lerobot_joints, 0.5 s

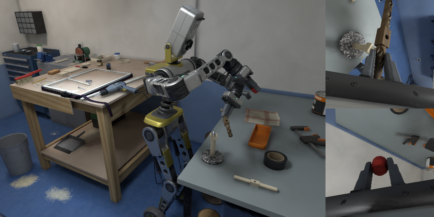R joints 104 35 -77 106 -110 76 -160, 526 -55 448, 68 28 -68, -66 64 -39, 31. L joints 57 29 -56 110 -93 74 36, 385 -35 262, -8 -70 -71, -51 -58 63, 18. Torso joints 446. Base. Camera 794 -1154 845, -54 73 -42, 81 58 -3
{"right_j1.pos": 103.8, "right_j2.pos": 34.5, "right_j3.pos": -77.3, "right_j4.pos": 106.3, "right_j5.pos": -109.7, "right_j6.pos": 76.2, "right_j7.pos": -160.0, "right_grip.pos": 28, "left_j1.pos": 57.0, "left_j2.pos": 28.5, "left_j3.pos": -55.8, "left_j4.pos": 109.6, "left_j5.pos": -92.7, "left_j6.pos": 74.0, "left_j7.pos": 36.1, "left_grip.pos": 17, "t1.pos": 445.6, "forward.pos": 0.0, "left.pos": 0.0, "turn_left.pos": 0.0}

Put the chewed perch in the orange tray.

{"right_j1.pos": 103.8, "right_j2.pos": 34.6, "right_j3.pos": -77.3, "right_j4.pos": 106.3, "right_j5.pos": -109.7, "right_j6.pos": 76.2, "right_j7.pos": -160.0, "right_grip.pos": 0, "left_j1.pos": 68.7, "left_j2.pos": 23.7, "left_j3.pos": -58.8, "left_j4.pos": 98.0, "left_j5.pos": -93.1, "left_j6.pos": 85.5, "left_j7.pos": 52.3, "left_grip.pos": 0, "t1.pos": 445.7, "forward.pos": 0.0, "left.pos": 0.0, "turn_left.pos": 0.0}
